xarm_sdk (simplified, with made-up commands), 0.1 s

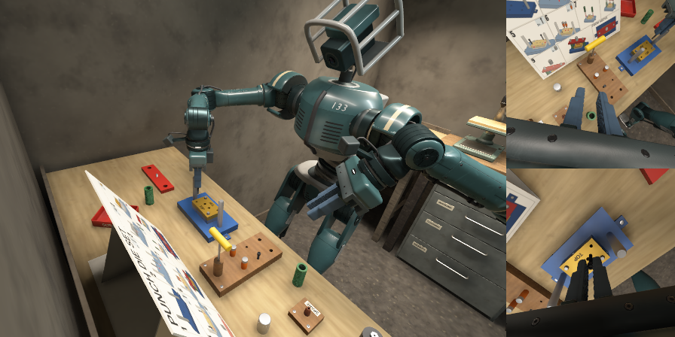R 483 -136 128, 0 1 -100, -50 -87 0, 9. L 446 254 277, 40 -47 -78, -76 -65 0, 19. Base. Camera 832 463 594, -60 -62 -50, -76 64 11
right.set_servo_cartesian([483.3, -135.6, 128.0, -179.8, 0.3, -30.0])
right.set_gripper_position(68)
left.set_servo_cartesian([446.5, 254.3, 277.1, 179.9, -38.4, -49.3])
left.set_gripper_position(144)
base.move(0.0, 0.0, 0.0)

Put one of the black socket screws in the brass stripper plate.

right.set_servo_cartesian([485.2, -138.4, 112.4, -179.8, 0.2, -30.0])
right.set_gripper_position(2)
left.set_servo_cartesian([446.5, 254.4, 277.1, 179.9, -38.4, -49.3])
